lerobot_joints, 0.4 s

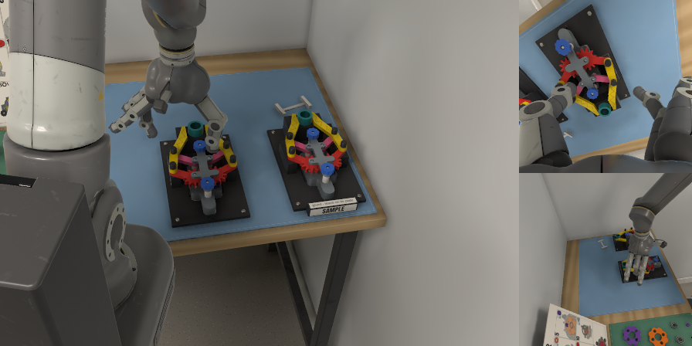R joints 1 18 -4 127 -9 43 -99, 470 -34 906, -2 0 -100, 15 99 0, 101, tips 0 -63 176, 30 122 159, 0 61 178, -30 125 157. Torso joints 735. Base. Camera -345 -258 1658, 70 6 -71, 14 -99 5
{"j1.pos": 0.9, "j2.pos": 17.5, "j3.pos": -4.1, "j4.pos": 126.6, "j5.pos": -9.4, "j6.pos": 43.0, "j7.pos": -98.8, "grip.pos": 67, "thumb_x.pos": 0.0, "thumb_y.pos": -63.5, "thumb_z.pos": 176.1, "index_x.pos": 30.3, "index_y.pos": 122.2, "index_z.pos": 159.2, "middle_x.pos": 0.0, "middle_y.pos": 61.2, "middle_z.pos": 178.0, "ring_x.pos": -30.3, "ring_y.pos": 124.5, "ring_z.pos": 157.1, "t1.pos": 735.4, "forward.pos": 0.0, "left.pos": 0.0, "turn_left.pos": 0.0}

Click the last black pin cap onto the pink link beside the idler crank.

{"j1.pos": 5.7, "j2.pos": 17.4, "j3.pos": -1.5, "j4.pos": 126.9, "j5.pos": -10.6, "j6.pos": 42.1, "j7.pos": -114.1, "grip.pos": 67, "thumb_x.pos": 0.0, "thumb_y.pos": -63.9, "thumb_z.pos": 176.0, "index_x.pos": 30.3, "index_y.pos": 125.5, "index_z.pos": 156.0, "middle_x.pos": 0.0, "middle_y.pos": 61.6, "middle_z.pos": 178.0, "ring_x.pos": -30.3, "ring_y.pos": 124.2, "ring_z.pos": 157.8, "t1.pos": 735.4, "forward.pos": 0.0, "left.pos": 0.0, "turn_left.pos": 0.0}
